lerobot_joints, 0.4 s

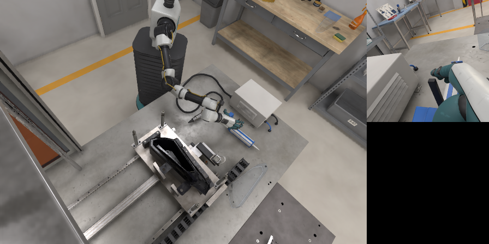R joints 35 55 65 91 -53 22, 600 -536 136, 45 73 -52, 85 -52 0, 96, tips 15 -23 118, 21 115 120, 4 117 119, -12 117 115, -28 113 96. Torso joints 278. Base. Camera 291 -1285 1182, 0 51 -86, 97 19 11
{"j1.pos": 35.0, "j2.pos": 55.2, "j3.pos": 65.1, "j4.pos": 91.5, "j5.pos": -53.5, "j6.pos": 21.9, "grip.pos": 100, "thumb_x.pos": 14.9, "thumb_y.pos": -22.8, "thumb_z.pos": 117.6, "index_x.pos": 20.8, "index_y.pos": 115.3, "index_z.pos": 120.0, "middle_x.pos": 4.1, "middle_y.pos": 117.2, "middle_z.pos": 119.1, "ring_x.pos": -12.4, "ring_y.pos": 117.4, "ring_z.pos": 115.1, "little_x.pos": -28.0, "little_y.pos": 113.2, "little_z.pos": 95.8, "t1.pos": 277.6, "forward.pos": 0.0, "left.pos": 0.0, "turn_left.pos": 0.0}

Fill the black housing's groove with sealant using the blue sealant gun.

{"j1.pos": 36.4, "j2.pos": 53.5, "j3.pos": 52.6, "j4.pos": 116.2, "j5.pos": -52.1, "j6.pos": 7.7, "grip.pos": 100, "thumb_x.pos": 14.9, "thumb_y.pos": -22.9, "thumb_z.pos": 117.5, "index_x.pos": 21.6, "index_y.pos": 119.4, "index_z.pos": 117.3, "middle_x.pos": 4.1, "middle_y.pos": 117.2, "middle_z.pos": 119.1, "ring_x.pos": -12.4, "ring_y.pos": 117.5, "ring_z.pos": 115.1, "little_x.pos": -27.8, "little_y.pos": 114.3, "little_z.pos": 95.6, "t1.pos": 277.6, "forward.pos": 0.1, "left.pos": 0.0, "turn_left.pos": 0.0}
